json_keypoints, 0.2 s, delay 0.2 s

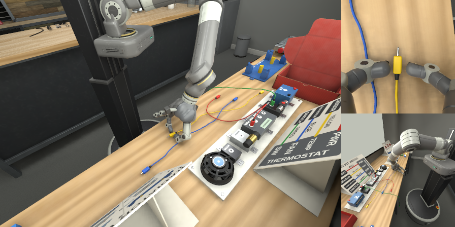R 393 -304 827, -32 -28 -90, -74 67 6, 22, tips 0 -23 158, 30 124 157, 0 22 160, -30 124 158. Base. Camera 544 -733 1356, -25 70 -67, 95 29 -5
{"arm": {"points": [431.2, -270.4, 935.3, 408.2, -318.2, 825.6, 377.2, -290.3, 827.9], "thumb": [0.0, -23.4, 157.7], "index": [30.3, 124.3, 157.4], "middle": [0.0, 21.7, 160.2], "ring": [-30.3, 123.8, 157.8]}, "base": [0.0, 0.0, 0.000]}

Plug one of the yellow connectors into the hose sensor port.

{"arm": {"points": [430.9, -269.6, 933.4, 405.5, -315.0, 823.8, 379.5, -291.6, 825.8], "thumb": [0.0, -19.7, 158.4], "index": [30.3, 124.1, 157.6], "middle": [0.0, 17.2, 160.2], "ring": [-30.3, 124.6, 157.5]}, "base": [0.2, 0.0, 0.000]}
